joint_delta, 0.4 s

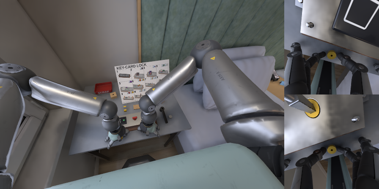R joints 99 16 -127 128 -58 -14 -59, 331 -90 17, 1 -1 -100, -27 -96 0, 27, tips 0 -24 144, 23 77 145, 0 21 145, -23 77 145. L joints 96 18 -123 128 -61 -14 -60, 329 84 17, 0 0 -100, 27 -96 0, 31, tips 0 25 144, 23 -87 141, 0 -23 146, -23 -82 143. Torso joints 650. Base. Camera 130 -15 657, 63 -13 -77, -20 -98 0

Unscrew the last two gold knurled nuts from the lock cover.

R514503510512492513510503t500499501i500516491m500502501r500514492 L514504510513492513510478t500490497i500487490m500517494r500485490 B500500500
